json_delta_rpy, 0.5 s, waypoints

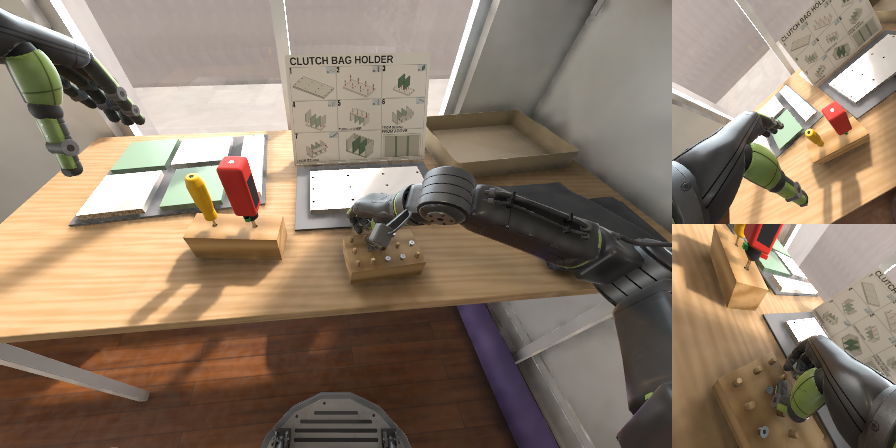R 440 -61 44, 5 5 -100, 76 64 7, 7, tips 18 31 106, 18 63 108, 6 43 74, -10 40 66, -21 39 60. L 382 281 306, 0 0 -100, -100 0 0, 96, tips 15 12 123, 21 -106 124, 4 -106 125, -13 -107 122, -28 -104 102. Base. Head 0 47. Camera 101 1 455, 68 0 -73, 0 -100 0

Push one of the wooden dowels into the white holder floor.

{"right": {"position": {"x": 0.1, "y": -0.3, "z": -0.1}, "rotation": {"roll": 0.1, "pitch": -0.1, "yaw": 0.1}, "grip": 0.00, "thumb": {"thumb_x": -1.0, "thumb_y": 5.0, "thumb_z": 0.0}, "index": {"index_x": 0.4, "index_y": -9.5, "index_z": 0.2}, "middle": {"middle_x": 0.0, "middle_y": 0.0, "middle_z": 0.1}, "ring": {"ring_x": 0.0, "ring_y": 0.0, "ring_z": 0.1}, "little": {"little_x": 0.2, "little_y": 0.0, "little_z": 0.1}}, "left": {"position": {"x": 0.1, "y": -0.3, "z": 0.1}, "rotation": {"roll": 0.1, "pitch": 0.0, "yaw": 0.0}}, "base": {"forward": 0.1, "left": -0.1, "turn_left": 0.0}, "head": {"pan": -0.1, "tilt": -0.1}}
